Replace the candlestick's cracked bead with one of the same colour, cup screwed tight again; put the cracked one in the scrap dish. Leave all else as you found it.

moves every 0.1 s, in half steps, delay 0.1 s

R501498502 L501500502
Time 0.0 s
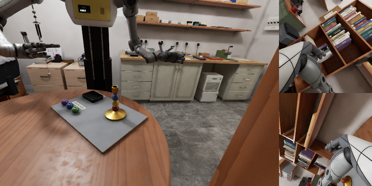C525 R397520406598483507507500400104t509490633i525612635m507613635r489613631e282494466 L549528440469491405405500532104t509510633i525388635m507387635r489387631e491526565

B500504497
B500511492
B500515488
R508498504 B500511492
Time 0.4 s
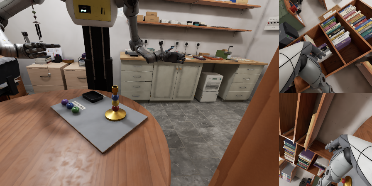C525 R398520407598482506506500400104t509490633i525612635m507613635r489613631e283494468 L549528439467492406406500533104t509510633i525388635m507387635r489387631e493526565

hold
B500501499
B500501498
L496496499 B500503497
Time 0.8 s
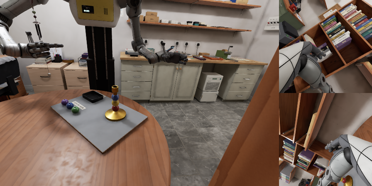C525 R400520408598483504505500400104t509490633i525612635m507613635r489613631e285494471 L552528438466491406406500534104t509510633i525388635m507387635r489387631e497526565

B500504497
B500506496
B500507496
B500507495
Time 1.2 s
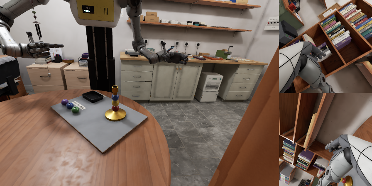C525 R401520409598483503504500400104t509490633i525612635m507613635r489613631e287494473 L553528437465491407406500535104t509510633i525388635m507387635r489387631e499526564

B500507494
B500508493
B500509493
B500510493
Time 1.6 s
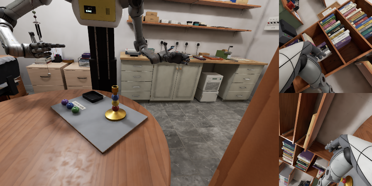C525 R402520410598483502502500400104t509490633i525612635m507613635r489613631e289494476 L554528435463492407407500537104t509510633i525388635m507387635r489387631e503526564

B500511492
B500511492
B500510492
B501510492
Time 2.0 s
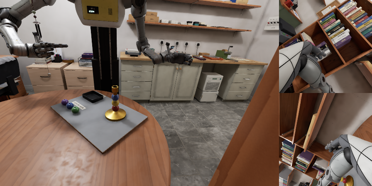C525 R404520412598483499499500400104t509490633i525612635m507613635r489613631e293494480 L557528433461491408408500539104t509510633i525388635m507387635r489387631e509526563

B501511492
B500511492
B500511492
B500510492
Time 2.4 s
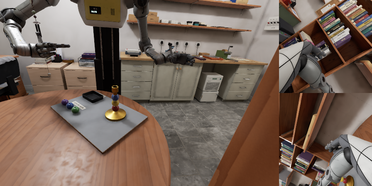C525 R406520413598483497497500400104t509490633i525612635m507613635r489613631e296494484 L560528431459492409409500541104t509510633i525388635m507387635r489387631e515526562

B500510492
B500509493
B500509493
B500508494
